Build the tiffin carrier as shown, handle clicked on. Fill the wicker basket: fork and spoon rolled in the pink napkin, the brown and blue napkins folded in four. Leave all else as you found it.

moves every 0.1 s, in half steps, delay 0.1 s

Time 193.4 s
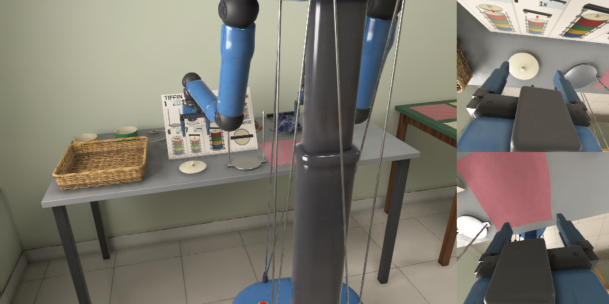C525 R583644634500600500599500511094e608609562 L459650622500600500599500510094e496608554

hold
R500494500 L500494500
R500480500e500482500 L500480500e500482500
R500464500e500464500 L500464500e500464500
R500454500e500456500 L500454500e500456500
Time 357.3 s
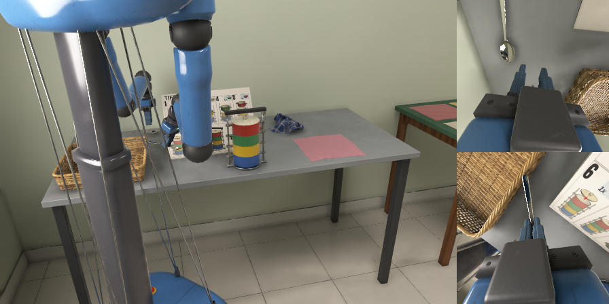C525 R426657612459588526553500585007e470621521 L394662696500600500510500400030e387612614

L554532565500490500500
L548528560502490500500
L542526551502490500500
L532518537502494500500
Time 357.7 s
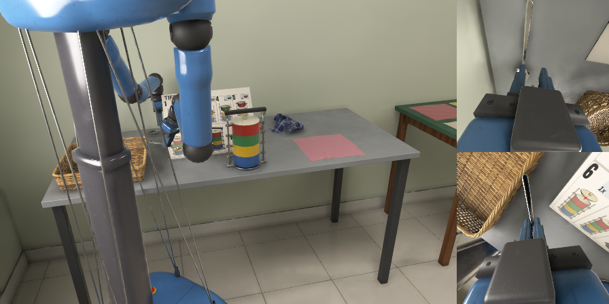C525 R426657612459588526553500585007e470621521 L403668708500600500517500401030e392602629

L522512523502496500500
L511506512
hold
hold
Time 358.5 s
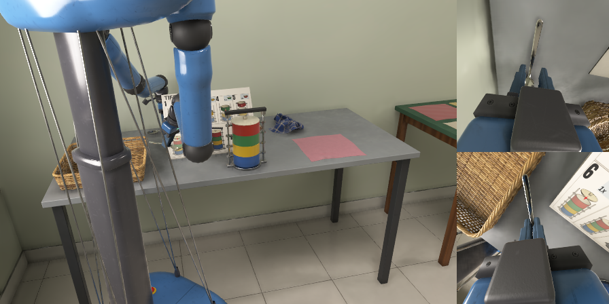C525 R426657612459588526553500585007e470621521 L408672714500600500521500402030e395594637

L496530501
L496532501
L496532501500502500500
L496524501
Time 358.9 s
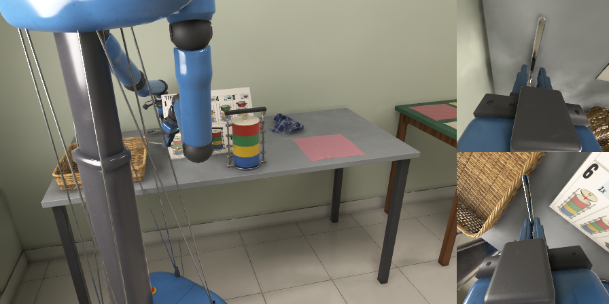C525 R426657612459588526553500585007e470621521 L407678714500600500521500402024e395591640

L498514500
L500506500
hold
hold
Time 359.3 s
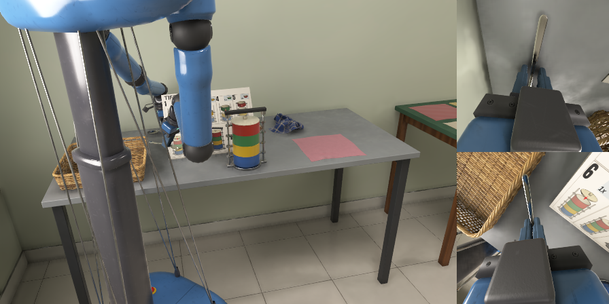C525 R426657612459588526553500585007e470621521 L407682714500600500520500402024e396587643

hold
hold
L500500500500500500476
hold
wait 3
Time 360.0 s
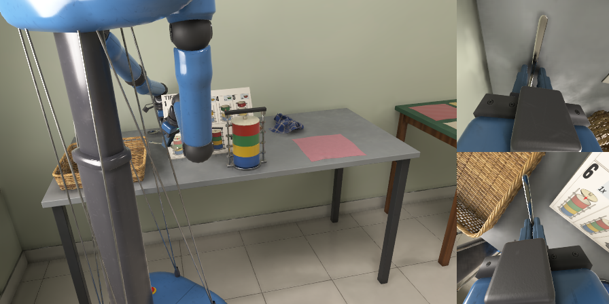C525 R426657612459588526553500585007e470621521 L407682714500600500520500402024e396587644

hold
hold
hold
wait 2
L498492499
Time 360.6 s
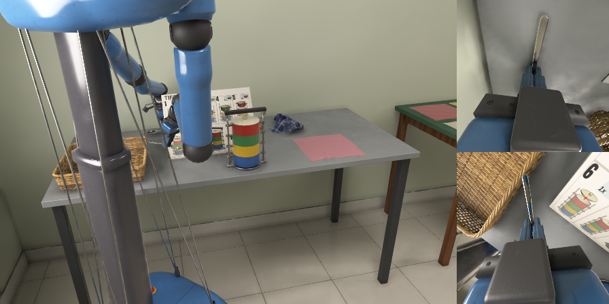C525 R426657612459588526553500585007e470621521 L407682714500600500520500402007e396587644

L497482497
L494470493
L494460491
L491458490
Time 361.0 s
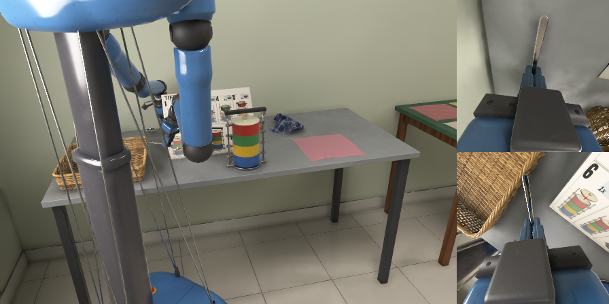C525 R426657612459588525553500585007e470621521 L406677714500600500520500402007e395592639

L493460489
L494470493
L497482497
L498490499
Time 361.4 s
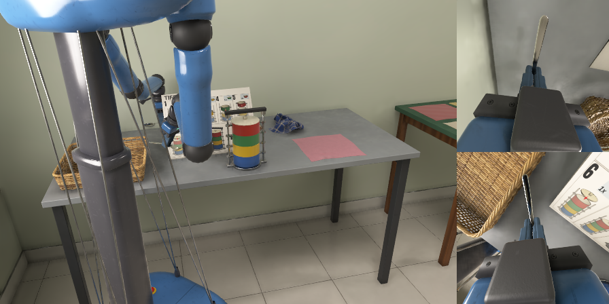C525 R426657612459588526553500585007e470621521 L405669712500600500520500402007e393598634

hold
hold
hold
L500498500
R500490500e500490500 L500490500e500490502
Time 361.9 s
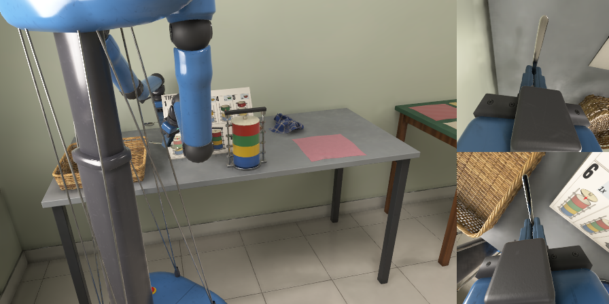C525 R426657612459588526553500585007e470621521 L405669712500600500520500402007e393598633

R500474500e500474500 L500474500e500474502
R500458500e500462502 L500458500e500462500
R500448498e499458502 L500448498e500460500
R500448498e499458502 L500448498e500460500
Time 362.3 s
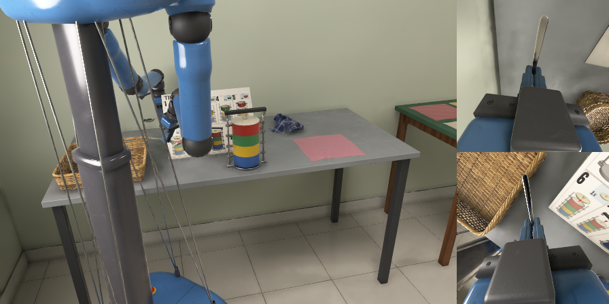C525 R426651612459588526553500585007e470617522 L405662712500600500520500402007e393593633

R500456498e500460500 L500456498e500458500
R500464500e500458500 L502464500e500458502
R500478500e501464498 L502478500e500462502
L500492500
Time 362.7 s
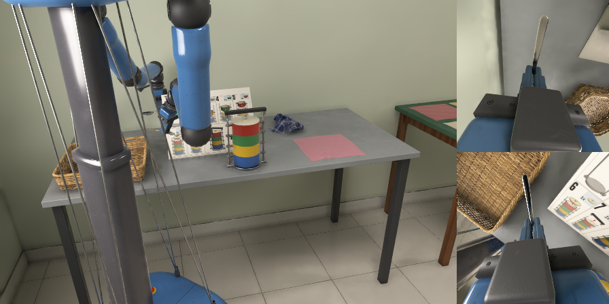C525 R426642612459588526553500585007e470607522 L405653712500600500520500402007e393584633

hold
hold
hold
hold
R514498488 L501480498501502498500
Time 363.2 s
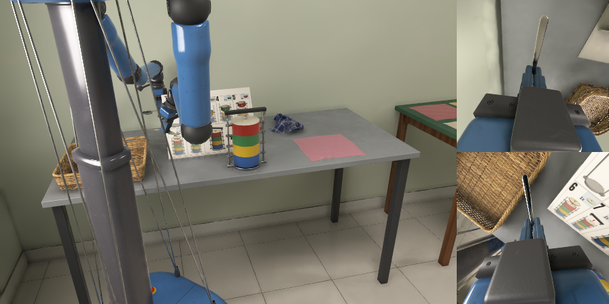C525 R426641612459588526553500585007e470605521 L405653712500600500520500402007e393582633

R529498478500502500500 L505458495505506497500
R544498464 L508436492511510495500
R555498455500502500500 L510418491513512495500
R563500449 L510406491513514493500
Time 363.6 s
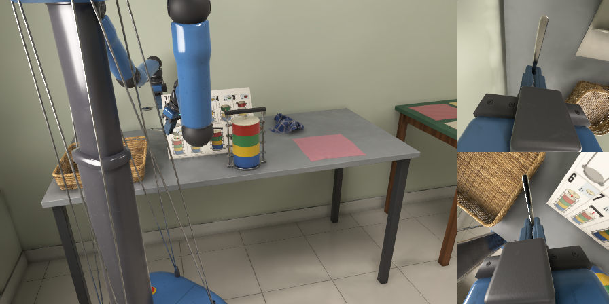C525 R431641609459588526554500584007e472606516 L405647711502600503517503402007e392586629

R569500445500502500500 L512402491515516492500
R571500447500504500500 L516402490516516492500
R571500449 L521406486514516492500
R572500452500502498500 L533416477514520492500
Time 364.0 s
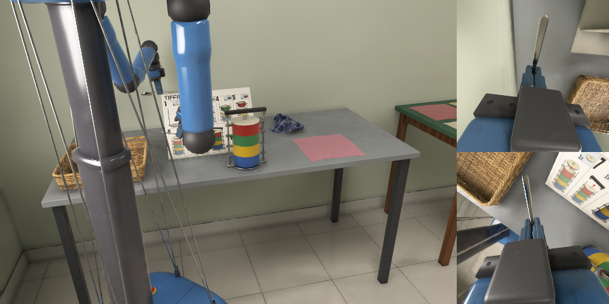C525 R447641596460587527556500583007e473605502 L408623709509598516505515401007e392589624

R575500456 L544428470515524494500
R580500459 L557440463516524498500
R583500462 L565450456516524500500
R583500468 L570464451515526500500
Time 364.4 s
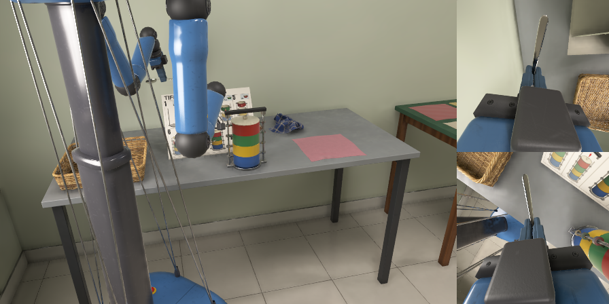C525 R463641586460588527556500583007e469604494 L417607703517595525490527404007e394592620

R583500470 L571472447514524498500
R585500470 L571482440510520499500
R586500472 L574490435509518502500
R586500472 L576494433509516502500
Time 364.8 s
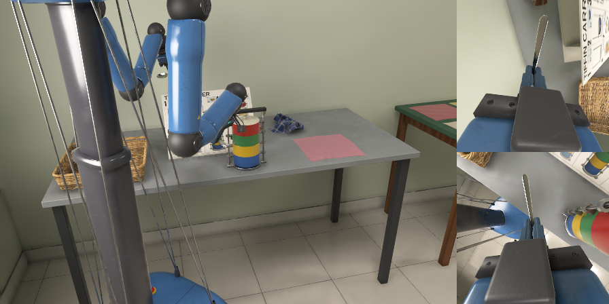C525 R482641579460587528556500583007e464604496 L433601691521592532474537411007e399595613

R583500470 L574498434507516502500
R575500472 L565500440507514502500
R566500477 L555498449507512502500
R552500485 L541500460504510501500
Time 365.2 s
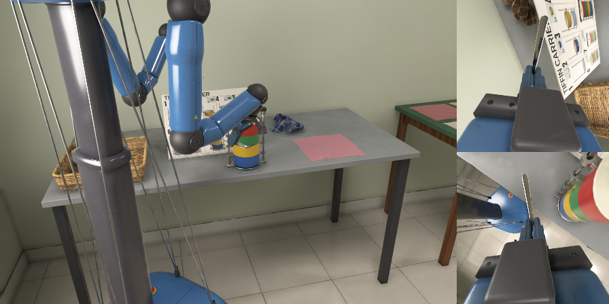C525 R499641573460588528556500583007e465605504 L449600677523591535463542417007e403598604

R534500489 L530498474502508500500
R517498496 L514500488
L503500495
hold
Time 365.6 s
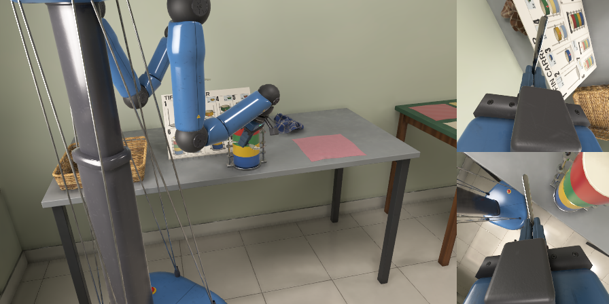C525 R507641570461588527556500583007e468606507 L456600670525590536458543420007e405599601

hold
hold
B502496501
B505487504
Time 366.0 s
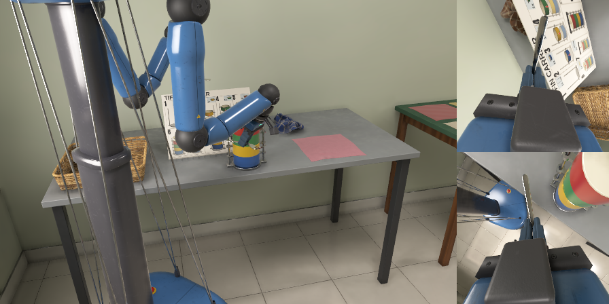C525 R507641570461588527556500583007e468606507 L456600670525590535458543420007e405599600

B508478506
B511469509
B514461511
R507502496 B517454513
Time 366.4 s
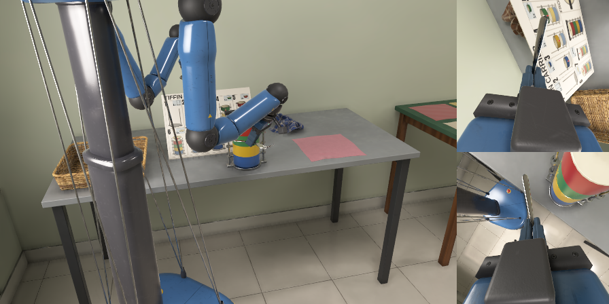C525 R516641570461588526555500584007e477606506 L463600668525590536460543419007e412599598

B519449514
B521444516
L500500502 B522440517
B523438518
